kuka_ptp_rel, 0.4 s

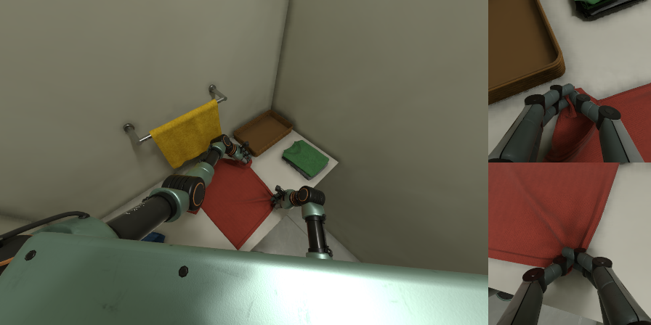R joints -11 -5 100 20 -76 20, 409 -117 29, 23 41 -88, 90 -43 4, 0, tips 0 -1 145, 12 -3 145, -12 9 148. L joints 37 -8 34 28 -55 11, 640 30 37, 28 -51 -81, -93 -37 -8, 0, tips 0 7 146, 12 -2 147, -12 -6 147. Torso joints 842. Base. Head 5 57. Camera 123 6 790, 54 5 -84, 9 -100 0

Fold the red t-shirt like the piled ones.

R: PTP_REL {A1 0.68, A2 1.35, A3 -0.27, A4 3.11, A5 -1.58, A6 -0.01}
R: SET_thumb({thumb_x 0.0, thumb_y -15.1, thumb_z 13.1})
R: SET_index({index_x 0.0, index_y 11.9, index_z 7.9})
R: SET_middle({middle_x 0.0, middle_y 12.2, middle_z 8.5})
